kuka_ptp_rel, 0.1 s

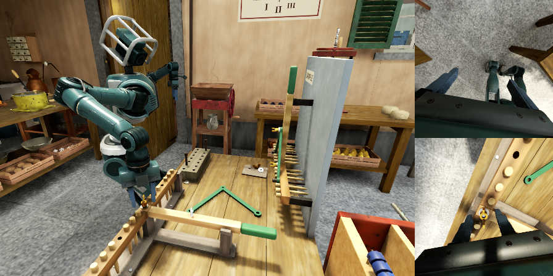R joints 66 135 -93 94 -74 68 37, 53 -673 140, 0 0 -100, 99 16 0, 49. L joints 93 74 -65 133 110 -109 63, 298 279 279, 0 0 -100, 0 -100 0, 110. Torso joints 335. Base. Camera 93 -1266 571, 26 89 -37, 96 -28 -1

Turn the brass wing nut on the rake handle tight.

R: PTP_REL {A1 0.00, A2 -0.02, A3 0.68, A4 0.31, A5 -0.14, A6 0.57, A7 0.30}
R: GRIP(53.0)
